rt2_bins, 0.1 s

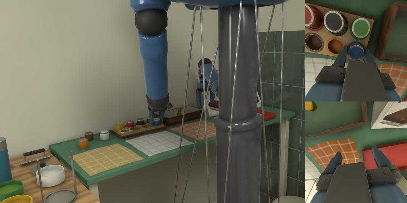R 472 -384 110, 1 0 -100, 0 -100 0, 94. L 545 -81 46, 26 -1 -97, -4 -100 0, 52. Base. Camera -848 817 537, 82 -52 -22, -54 -84 -6

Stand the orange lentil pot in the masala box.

0 128 128 128 128 128 128 0 128 130 135 128 128 128 114 128 128 128
